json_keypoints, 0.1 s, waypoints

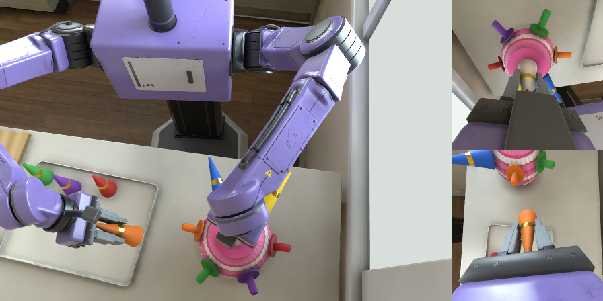R 536 -57 183, 7 54 -84, 99 7 12, 31. L 528 196 217, 1 0 -100, -48 -88 -1, 33. Base. Camera 642 190 927, -38 -3 -93, -5 100 -1
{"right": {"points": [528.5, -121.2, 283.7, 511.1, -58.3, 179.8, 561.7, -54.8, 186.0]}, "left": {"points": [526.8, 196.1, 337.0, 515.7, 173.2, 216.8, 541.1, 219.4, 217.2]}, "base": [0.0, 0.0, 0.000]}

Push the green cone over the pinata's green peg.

{"right": {"points": [495.4, -113.4, 260.6, 485.1, -23.1, 178.9, 531.1, -24.6, 184.5]}, "left": {"points": [527.2, 194.9, 329.4, 517.7, 177.1, 209.2, 538.3, 215.0, 209.7]}, "base": [0.3, 0.0, 0.000]}
